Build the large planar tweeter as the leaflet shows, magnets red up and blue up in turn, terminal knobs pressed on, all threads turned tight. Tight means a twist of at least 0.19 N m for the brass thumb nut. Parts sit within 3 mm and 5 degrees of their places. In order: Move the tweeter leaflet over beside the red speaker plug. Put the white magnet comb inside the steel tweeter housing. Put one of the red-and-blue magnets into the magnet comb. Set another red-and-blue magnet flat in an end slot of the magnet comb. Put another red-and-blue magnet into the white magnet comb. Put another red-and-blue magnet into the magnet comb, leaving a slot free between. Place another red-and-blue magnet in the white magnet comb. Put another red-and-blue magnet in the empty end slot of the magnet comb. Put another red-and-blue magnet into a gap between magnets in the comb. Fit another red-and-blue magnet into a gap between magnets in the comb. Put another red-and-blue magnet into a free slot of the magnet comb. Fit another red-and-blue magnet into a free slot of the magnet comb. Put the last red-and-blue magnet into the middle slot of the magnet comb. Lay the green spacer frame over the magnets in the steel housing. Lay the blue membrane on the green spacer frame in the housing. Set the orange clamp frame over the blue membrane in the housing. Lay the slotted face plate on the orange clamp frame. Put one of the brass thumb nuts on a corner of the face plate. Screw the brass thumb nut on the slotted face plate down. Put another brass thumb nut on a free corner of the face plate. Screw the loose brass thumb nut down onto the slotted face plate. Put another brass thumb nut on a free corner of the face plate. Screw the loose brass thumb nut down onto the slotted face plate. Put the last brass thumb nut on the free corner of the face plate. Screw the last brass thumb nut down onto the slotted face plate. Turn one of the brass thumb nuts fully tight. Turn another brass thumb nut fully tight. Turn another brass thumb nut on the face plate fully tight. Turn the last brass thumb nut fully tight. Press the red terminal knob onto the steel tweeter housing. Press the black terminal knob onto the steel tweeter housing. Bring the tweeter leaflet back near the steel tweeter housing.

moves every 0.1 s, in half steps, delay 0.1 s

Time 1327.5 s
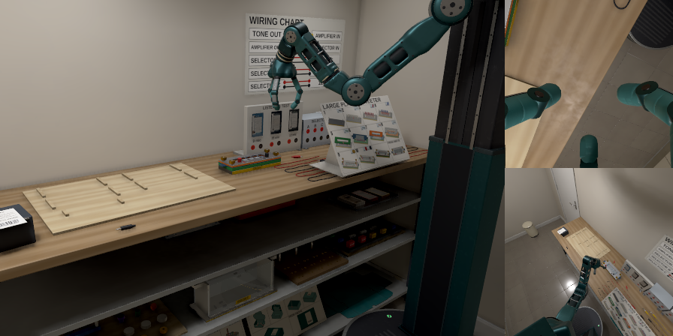C517 R533550616503600493548492413060t500462653i533519652m467519652e586535587

R575496598496528493500
R568496602500526494500
R569498601503526494500
R572498598501526493500
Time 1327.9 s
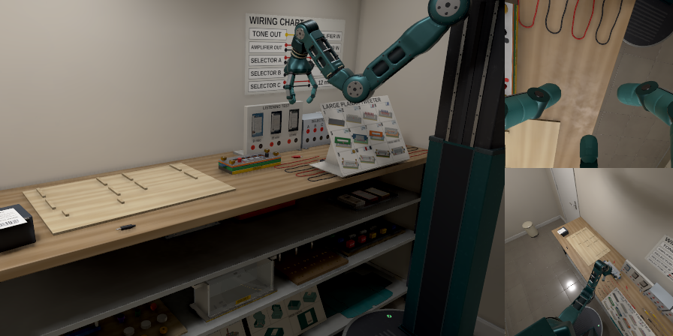C517 R549550638506599491529489405060t500462653i533519652m467519652e591534599

R576500594499528490500
R580500592497528489500
R585502588496528487500
R587502585496528484500
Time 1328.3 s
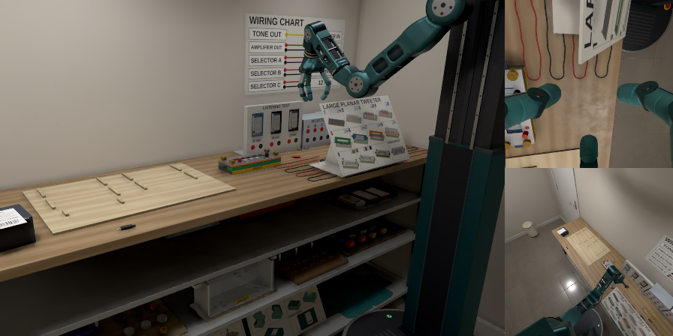C517 R564550655510599487510486402060t500462653i533519652m467519652e596532608

R593502580493530482500
R595502575490532482500
R599502571486534480500
R600500570485536479500
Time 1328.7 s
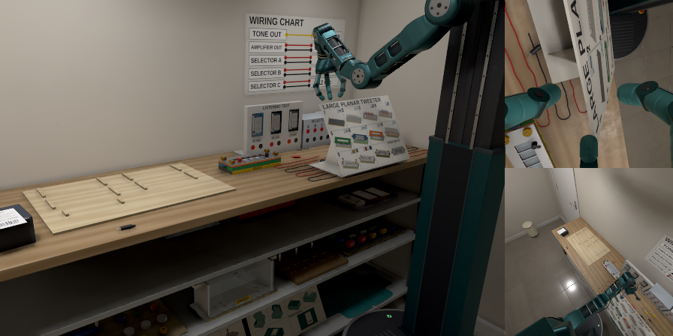C517 R587550674520594474481477404060t500462653i533519652m467519652e604524624

R595500572489534480500
R585500577496528482500
R566500564499522484500
R545498545500516489500
